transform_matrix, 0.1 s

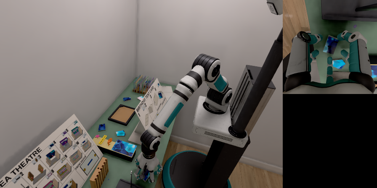R 336 498 30, 0 0 -100, 63 -77 0, 72, tips 0 -44 147, 43 -14 147, 26 36 147, -26 36 147, -42 -14 147. Base. Camera 214 984 841, 28 -79 -55, -93 -37 4
matrix: 0.773 0.634 -0.001 0.336 0.634 -0.773 -0.002 0.498 -0.002 0.001 -1.000 0.030; gripper: 0.072; thumb: 0.000 -0.044 0.147; index: 0.043 -0.014 0.147; middle: 0.026 0.036 0.147; ring: -0.026 0.036 0.147; little: -0.042 -0.014 0.147
base: 0.000 0.000 0.000

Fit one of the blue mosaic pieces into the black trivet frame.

matrix: 0.774 0.634 0.000 0.337 0.634 -0.774 -0.001 0.497 -0.001 0.001 -1.000 0.021; gripper: 0.062; thumb: 0.000 -0.038 0.147; index: 0.038 -0.012 0.147; middle: 0.023 0.031 0.147; ring: -0.023 0.031 0.147; little: -0.037 -0.012 0.147
